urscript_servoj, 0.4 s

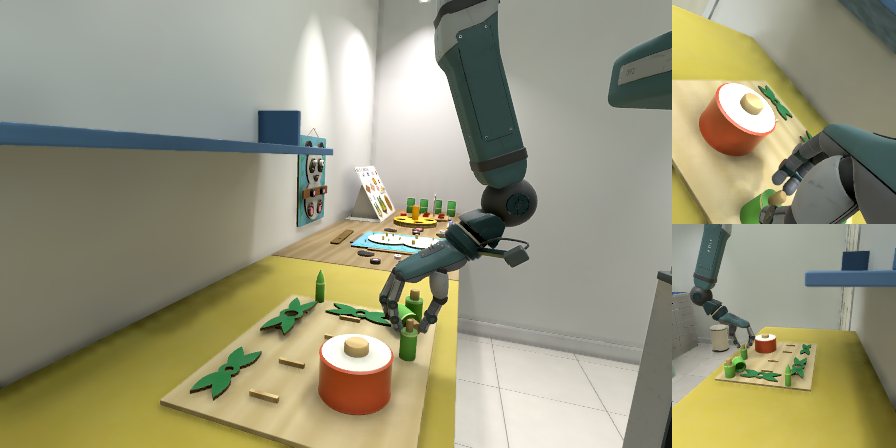R joints 4 82 119 -63 0, 439 -10 69, 8 0 -100, 99 -7 8, 24, tips 15 28 124, 21 67 125, 4 67 125. Torso joints 898. Camera 563 521 324, 0 -98 -19, -100 -1 4
servoj([0.0672, 1.4333, 2.0758, -1.0979, 0.0017])
rq_move(193)
set_thumb([0.015, 0.028, 0.124])
set_index([0.021, 0.067, 0.125])
set_middle([0.004, 0.067, 0.125])
set_torso([0.898])

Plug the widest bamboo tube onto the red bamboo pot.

servoj([0.0675, 1.4108, 2.1006, -1.1004, 0.0014])
rq_move(135)
set_thumb([0.015, 0.014, 0.124])
set_index([0.021, 0.080, 0.126])
set_middle([0.004, 0.080, 0.126])
